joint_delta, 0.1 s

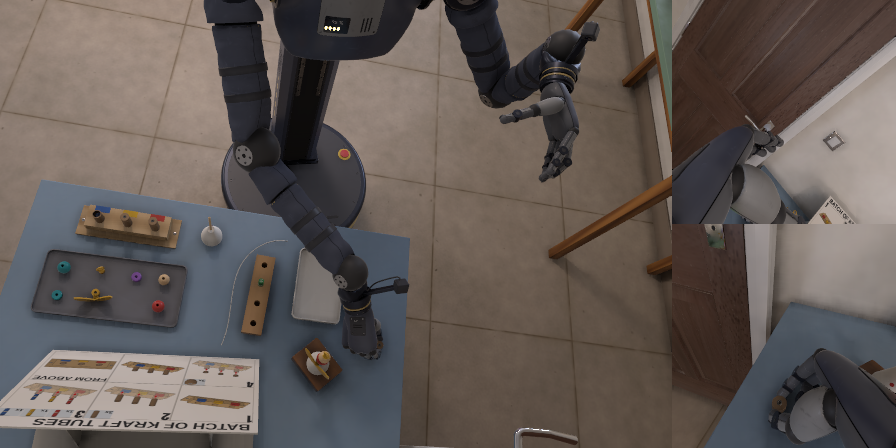R joints 47 -3 -51 44 13 -39 71, 703 48 16, 13 47 -87, 97 -26 0, 6, tips 16 31 125, 16 60 126, 7 44 70, -9 40 62, -21 39 56. L joints 14 32 28 142 63 -76 89, 456 249 465, 48 -87 -12, -87 -49 5, 96, tips 15 12 123, 21 -106 124, 4 -106 125, -13 -107 122, -28 -104 102. Torso joints 758. Camera 849 -274 1194, -35 21 -92, 14 98 17

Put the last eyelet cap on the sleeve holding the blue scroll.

R505531467564516462529494t500505499i501496499m500500497r500500497l500501498 L501501500501500499502500
